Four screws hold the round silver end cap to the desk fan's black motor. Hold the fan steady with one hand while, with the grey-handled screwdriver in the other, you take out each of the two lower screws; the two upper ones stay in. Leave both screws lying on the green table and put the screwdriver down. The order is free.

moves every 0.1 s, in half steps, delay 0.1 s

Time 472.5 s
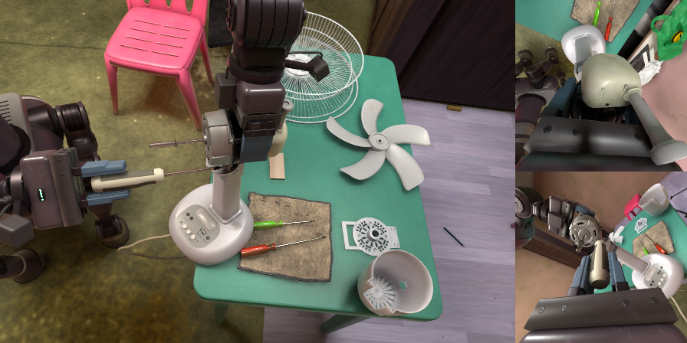C559 R468605306597504524515566426025e339602273 L508601322496597476525478406074e488531413

R508500499393496474500
R508498499383496471500
R509496496380494470500e514474492
R510494498380494470500
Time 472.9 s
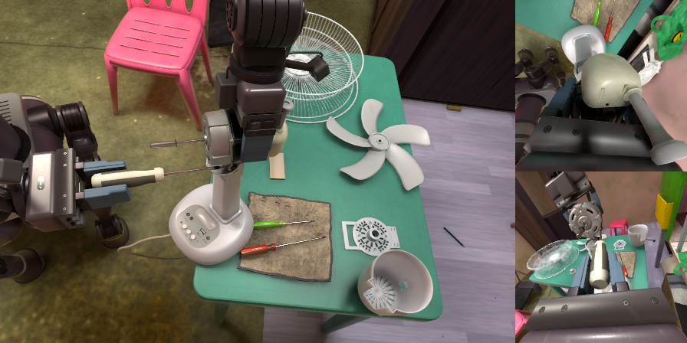C559 R468606305597504524524497403025e340599272 L508601322496597476525478406074e488531413

R510492498378494469500
R509492501378496469500
R509490501380494468500
R509490501380494468500e518462491
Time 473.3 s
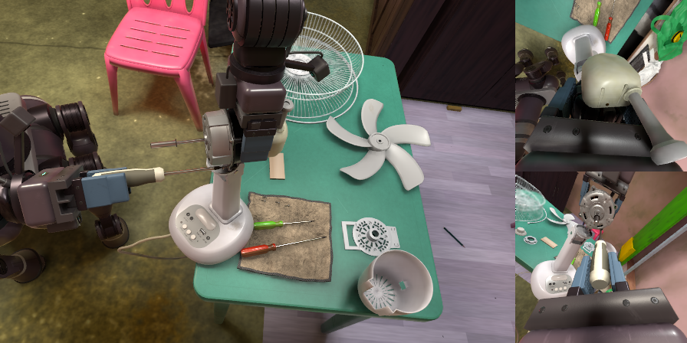C559 R469606304597505525519421442025e341593268 L508601322496597476525478406074e488531413

R508488503379494466500e523446487
R507488506379494466500e529426486
R507488506380494468500
R506488504380494468500
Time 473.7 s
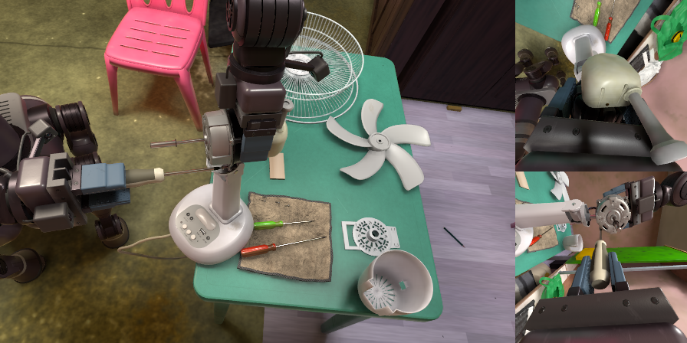C559 R469605304597505525499403523025e345580265 L508601322496597476525478406074e488531413

R506490504379494466500
R506492504379494466500e541418516
R507492506379494466500e546418525
R507494508380494468500e547422531
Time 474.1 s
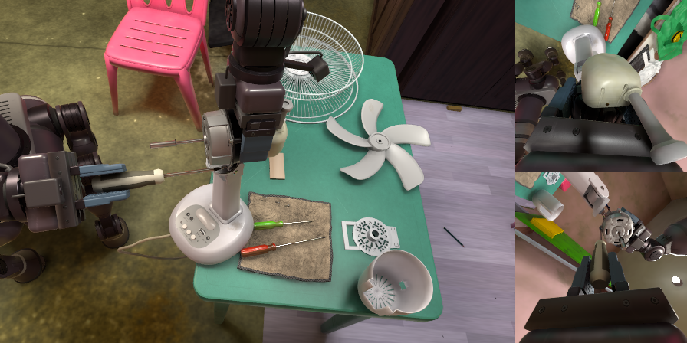C559 R468604305597505525480455587025e351562265 L508601322496597476525478406074e488531413

R506496510380494468500e545430538
R506496510382494469500e546436544
R508498510395494473500e542446546
R507500508411494477500e536460542
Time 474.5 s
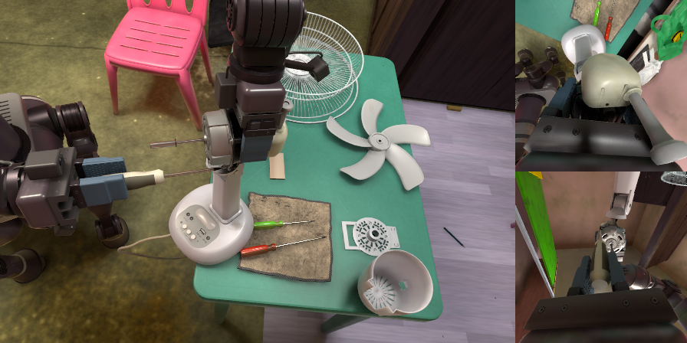C559 R468604306597505524476540589025e360547271 L508601322495597476525478406074e488531413

R500500504447496485500e518478523 L491496495500502504500
R493498498486498497500 L494496496
R491496495542500509500
R494496490588502521500e464542458
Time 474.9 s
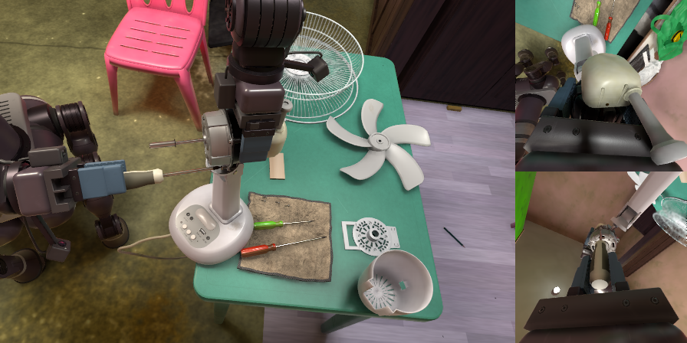C559 R467604306597505524480573565025e364541276 L508601322496597476525478406074e488531413

R498498490610504527500e459556456 L495496498500500504500
R500496489614506528500e461562462
R500498494616506527500e461570466
R498500494616506527500
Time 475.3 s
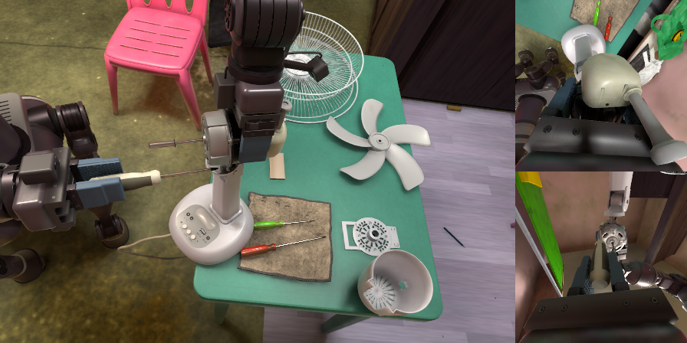C559 R467604305597505525475509596025e356551267 L508601322496597476524477406074e488531413

R498500494614504528500e460578479
R499500498614504528500
R500500500614506528500
R500506500616506527500e467594504
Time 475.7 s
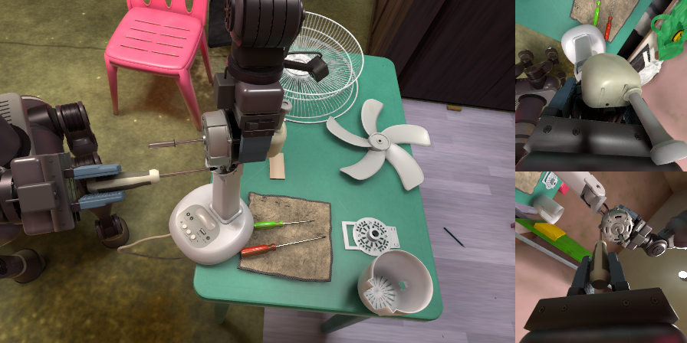C559 R467603304597505525485431571025e348567263 L508601322496597476524478406074e488531413

R499506498616506527500
R500506500614506528500
R498504501614504528500
R499504503614504526500
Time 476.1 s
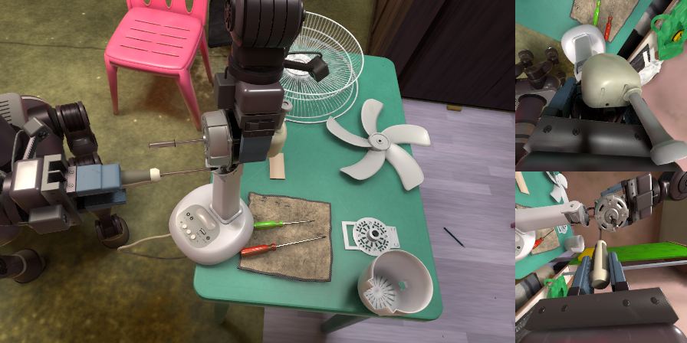C559 R468605304597504525505400496025e342586265 L508601322496597476524478406074e488531413

R497506503614506528500
R498504505614506528500
R499502503614506528500
R498502505614506528500
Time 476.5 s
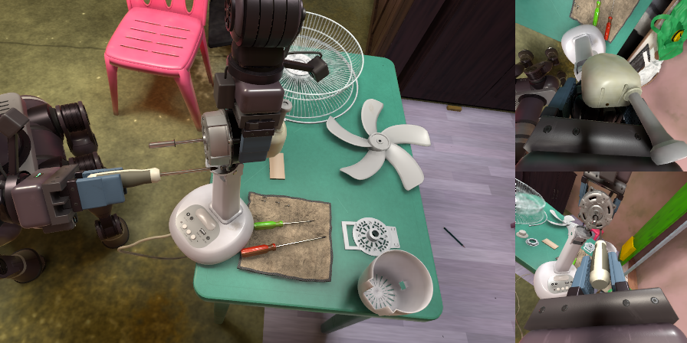C559 R467605304597504524521439424025e339595269 L508601322496597476524478406074e488531413

R498500505614506528500
R498500507614504526500
R498498505614504526500
R497498503607504526500e498508505
